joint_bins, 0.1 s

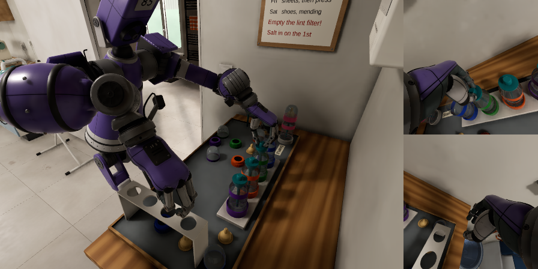R joints 145 65 -120 106 76 -65 54, 527 -317 1145, 0 0 -100, 99 -17 0, 28, tips 15 26 124, 24 68 125, 6 68 125, -10 40 66. L joints 82 28 -56 101 34 -96 63, 570 94 1060, 4 -3 -100, -98 -18 -3, 10, tips 15 -34 124, 23 -59 125, 6 -59 124, -10 -43 55. Torso joints 487. Base. Camera 733 -527 1477, -47 71 -53, 84 54 -2

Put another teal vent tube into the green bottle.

128 128 128 128 128 128 128 72 128 128 128 128 128 128 128 128 128 128 128 128 127 128 128 128 127 129 128 0 128 128 128 128 128 128 128 128 128 128 128 128 128 128 128 128
